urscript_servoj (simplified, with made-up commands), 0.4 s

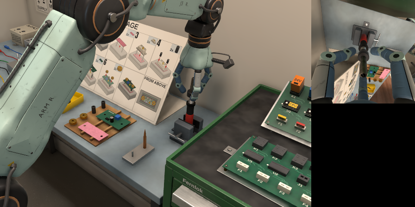R joints -11 26 69 0 74 -166, 549 113 165, -1 4 -100, -100 5 1, 37, tips 0 -27 147, 23 14 147, -23 13 146. Torso joints 152. Base. Camera -31 -481 641, 51 67 -54, 81 -59 3
servoj([-0.1914, 0.4467, 1.2098, 0.0004, 1.2881, -2.9034])
rq_move(188)
set_thumb([0.000, -0.027, 0.147])
set_index([0.023, 0.014, 0.147])
set_middle([-0.023, 0.013, 0.146])
set_torso([0.152])
set_base([0.000, 0.000, 0.0000])

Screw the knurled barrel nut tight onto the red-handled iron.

rq_move(207)
set_thumb([0.000, -0.020, 0.147])
set_index([0.019, 0.010, 0.147])
set_middle([-0.019, 0.011, 0.146])
